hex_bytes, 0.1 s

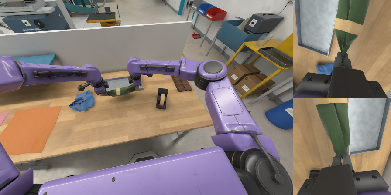R -71 524 459, -5 98 18, -29 -18 94, 9. L -278 522 398, -5 98 18, 28 18 -94, 7. Base. Head -10 55. Camera 621, 0 82 57, 100 0 0

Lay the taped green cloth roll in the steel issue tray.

7FC87981F7D97EC825F1280276782281D80E81EF2C800800800800800
